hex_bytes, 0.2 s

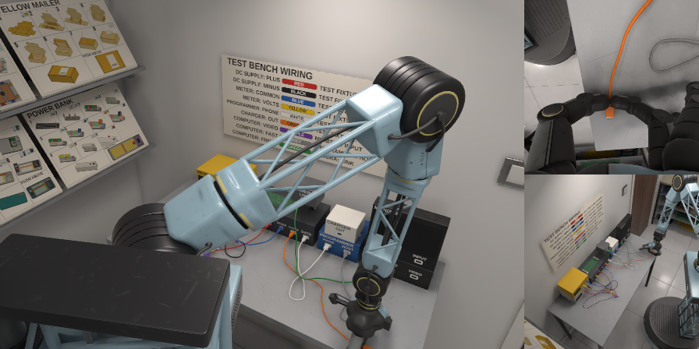R 287 973 708, 4 100 4, 57 -5 82, 0, tips 0 -15 156, 30 122 159, 0 7 159, -30 120 161. Base. Camera 975, 1 52 86, 100 -2 0

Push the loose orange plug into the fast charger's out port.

8008027CA800800800FFF8008008008007DA81E8008008008007D9820800800800
